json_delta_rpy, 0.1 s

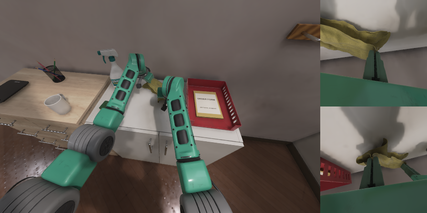R 702 173 178, 49 29 -82, -39 92 9, 2. L 794 334 178, 51 6 -86, 16 97 17, 2. Base. Head 23 52. Camera 269 29 660, 57 24 -79, 38 -92 0

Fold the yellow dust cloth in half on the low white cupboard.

{"right": {"position": {"x": -0.4, "y": 1.6, "z": 17.0}, "rotation": {"roll": 0.6, "pitch": -0.2, "yaw": -0.8}, "grip": 0.00}, "left": {"position": {"x": -0.2, "y": 1.1, "z": 15.0}, "rotation": {"roll": 0.6, "pitch": -0.5, "yaw": -1.1}, "grip": 0.04}}
